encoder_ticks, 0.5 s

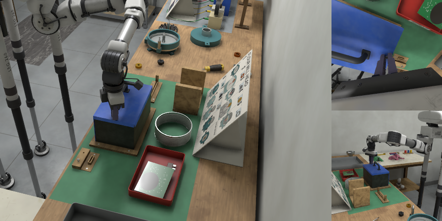R joints -32 107 96 111 76 78 -122, 664 -184 155, 0 0 -100, 71 -70 0, 8. Torso joints 642. Base. Camera 1191 -964 967, -30 71 -64, 90 44 7
1684,3268,3145,3316,2913,2936,655,8,642,0,0,2048

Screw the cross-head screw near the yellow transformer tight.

1680,3216,3109,3316,2951,2987,1421,0,642,0,0,2048
